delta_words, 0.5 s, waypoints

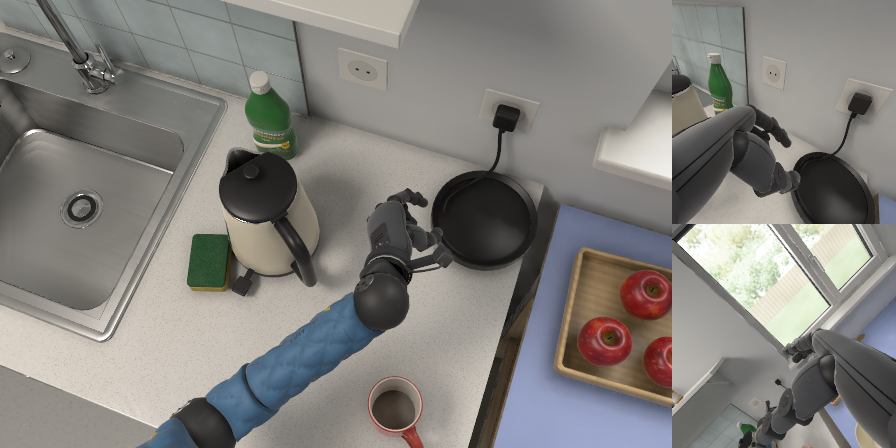R 177 550 -173, -50 16 85, 86 1 50, 96, tips 17 -13 122, 29 106 124, 6 107 125, -18 107 121. L 85 961 411, 59 73 35, 49 2 -87, 20, tips 17 -22 124, 26 -73 125, 6 -44 75, -13 -40 67. Camera 1114, -5 92 39, 100 5 0

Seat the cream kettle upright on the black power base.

R right 0 tipaway 0 L right 52 down 2 away 80 tipnear 4 ccw 1 tipleft 6 close 8t500496500i500508500m500501500r500500500
